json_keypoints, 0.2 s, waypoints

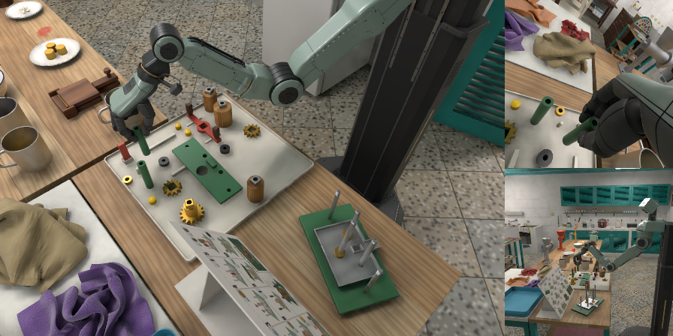R 754 -221 139, 1 0 -100, 97 -24 1, 11, tips 19 41 148, 31 72 149, 7 71 149, -13 50 71. Base. Camera 885 490 823, -36 -50 -79, -81 58 0
{"arm": {"points": [752.7, -220.9, 259.2, 738.4, -217.6, 139.1, 768.8, -225.0, 139.4], "thumb": [19.4, 41.0, 147.9], "index": [31.0, 71.7, 149.4], "middle": [7.4, 71.2, 149.3], "ring": [-13.5, 49.5, 71.2]}, "base": [0.0, 0.0, 0.000]}

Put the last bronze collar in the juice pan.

{"arm": {"points": [705.3, -238.0, 242.9, 695.5, -235.5, 122.9, 714.9, -240.3, 122.9], "thumb": [20.4, 52.9, 144.4], "index": [29.9, 64.8, 147.5], "middle": [7.4, 65.3, 146.3], "ring": [-13.5, 50.5, 68.3]}, "base": [-0.1, 0.0, 0.000]}
